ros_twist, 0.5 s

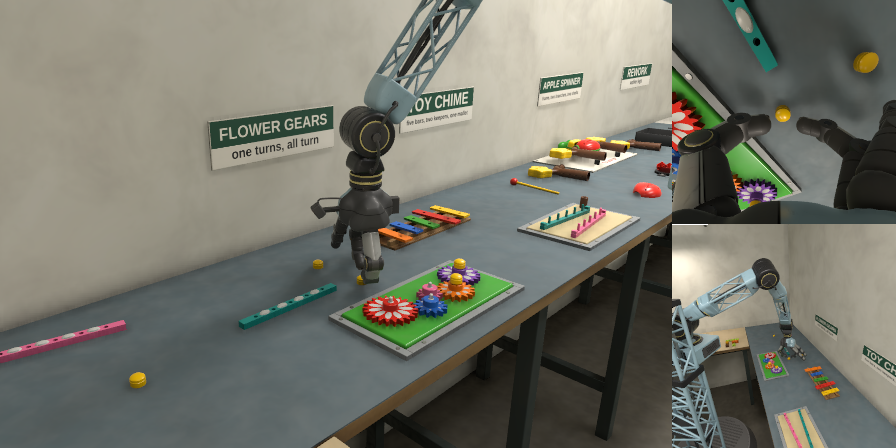R 524 -443 23, 0 -4 -100, 1 -100 4, 31, tips 0 -28 158, 30 124 157, 0 26 160, -30 125 157. Base. Camera 765 534 478, -18 -93 -33, -98 19 0

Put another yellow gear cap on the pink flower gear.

twist: {linear: {x: 0.001, y: 0.000, z: -0.036}, angular: {x: 0.00, y: 0.00, z: 0.00}}
gripper: {position: 0.019}
thumb: {thumb_x: 0.000, thumb_y: 0.010, thumb_z: 0.000}
index: {index_x: 0.000, index_y: 0.000, index_z: 0.000}
middle: {middle_x: 0.000, middle_y: -0.015, middle_z: 0.000}
ring: {ring_x: 0.000, ring_y: 0.000, ring_z: 0.000}
cmd_vel: {linear: {x: 0.000, y: 0.000}, angular: {z: 0.000}}
